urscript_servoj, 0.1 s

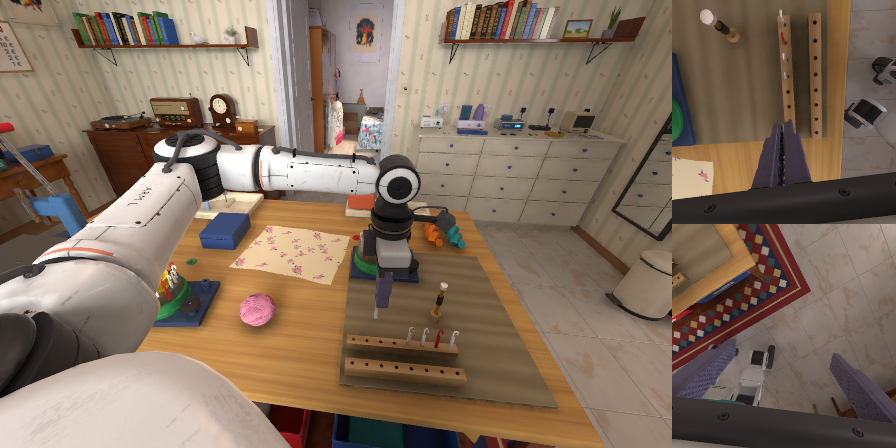R joints 130 46 -100 92 -62 107 -132, 433 -250 384, 0 0 -100, 0 -100 0, 128. L joints 100 54 -101 103 95 -86 2, 463 271 158, 1 0 -100, -72 -70 -1, 3. Torso joints 377. Base. Head 46 32. Camera 133 64 569, 59 61 -52, 72 -70 0
servoj([2.2606, 0.8014, -1.7522, 1.6082, -1.0747, 1.8677, -2.3030]) # right
rq_move(0) # right
servoj([1.7528, 0.9407, -1.7615, 1.7902, 1.6600, -1.5011, 0.0384]) # left
rq_move(249) # left
set_torso([0.377])
set_base([0.000, 0.000, 0.0000])
set_head([0.7981, 0.5510])

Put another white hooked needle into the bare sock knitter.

servoj([2.2559, 0.8067, -1.7546, 1.6196, -1.0787, 1.8599, -2.2995]) # right
servoj([1.8120, 1.1247, -1.7682, 1.8702, 1.6742, -1.5567, 0.0899]) # left
rq_move(255) # left
set_torso([0.381])
set_base([0.000, 0.000, -0.0002])
set_head([0.7962, 0.5526])
